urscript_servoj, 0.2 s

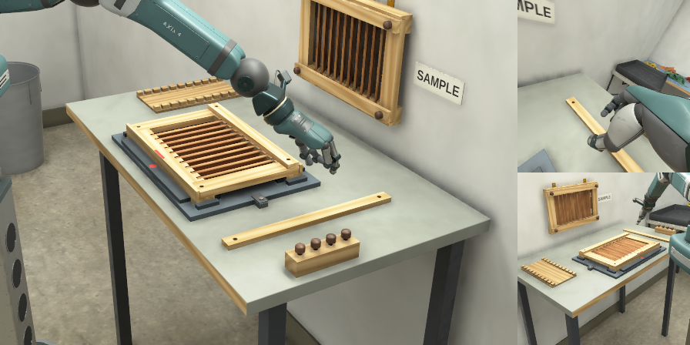R joints 102 69 55 14 35, -77 -777 92, 30 -24 -92, -64 -77 -1, 26, tips 15 18 125, 15 76 125, 6 44 74. Torso joints 748. Base. Camera -1414 -621 763, 89 -2 -46, -1 -100 1
servoj([1.7855, 1.2076, 0.9543, 0.2419, 0.6128])
rq_move(186)
set_thumb([0.015, 0.018, 0.125])
set_index([0.015, 0.076, 0.125])
set_middle([0.006, 0.044, 0.074])
set_torso([0.748])
set_base([0.000, 0.000, 0.0000])

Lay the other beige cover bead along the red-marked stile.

servoj([1.7880, 1.2109, 0.9488, 0.2445, 0.6116])
set_base([0.050, -0.002, -0.1007])
